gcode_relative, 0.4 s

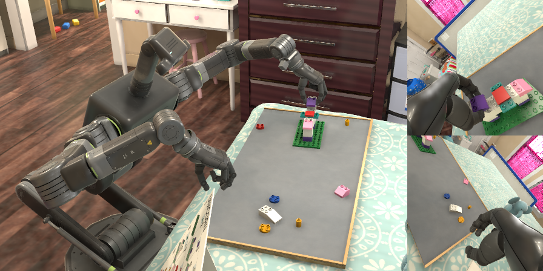R 557 -231 193, 2 -1 -100, 74 68 1, 28, tips 15 25 124, 24 68 126, 6 68 125, -10 40 66, -21 39 60. L 551 460 132, 3 2 -100, -96 -27 -4, 25, tips 15 -26 124, 24 -66 125, 6 -67 125, -10 -43 56, -22 -42 51. Base. Camera 1180 -1218 1000, -48 73 -49, 85 52 -5

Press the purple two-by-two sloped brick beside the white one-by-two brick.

T1 G91 G1 X0.0 Y-0.3 Z-0.1 A0.0 B0.0 C0.0 S28.0
T2 G91 G1 X-1.9 Y1.5 Z-7.3 A0.0 B0.0 C0.0 S10.6
